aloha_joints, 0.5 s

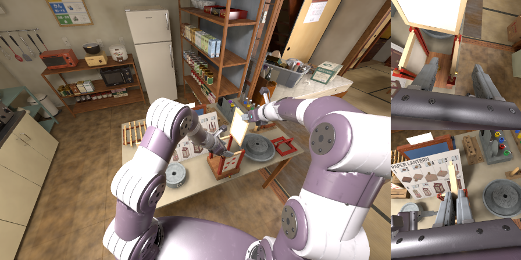R joints 3 19 0 103 55 29 104, 580 -130 1227, 60 37 -71, 51 -86 -1, 11. L joints -19 31 12 109 107 29 40, 499 -68 1064, 37 -61 -70, -86 -52 0, 65. Torso joints 790. Base. Camera 22 14 1668, 69 13 -71, 18 -98 0
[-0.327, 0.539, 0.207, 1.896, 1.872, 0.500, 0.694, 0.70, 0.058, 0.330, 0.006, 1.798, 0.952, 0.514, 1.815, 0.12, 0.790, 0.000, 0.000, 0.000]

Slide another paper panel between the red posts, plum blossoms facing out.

[-0.326, 0.538, 0.207, 1.896, 1.872, 0.501, 0.693, 0.70, 0.106, 0.379, 0.022, 1.755, 0.990, 0.535, 1.728, 0.00, 0.790, 0.000, 0.000, 0.000]
